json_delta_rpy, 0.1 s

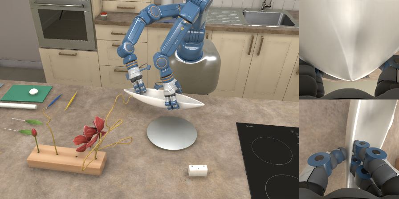R 320 432 98, -37 53 -77, 19 85 50, 0, tips 0 -14 115, 14 11 120, -16 7 119. L 150 542 99, -37 17 -91, -42 -91 0, 66, tips 0 45 116, 15 -44 117, -16 -42 117. Camera 312 1634 871, -2 -82 -57, -100 2 1

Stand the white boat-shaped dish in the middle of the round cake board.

{"right": {"position": {"x": -6.2, "y": 8.5, "z": -0.4}, "rotation": {"roll": -0.2, "pitch": 0.0, "yaw": -2.2}}, "left": {"position": {"x": -1.2, "y": 14.5, "z": -0.5}, "rotation": {"roll": 0.0, "pitch": 0.0, "yaw": -2.1}, "grip": 0.44}}
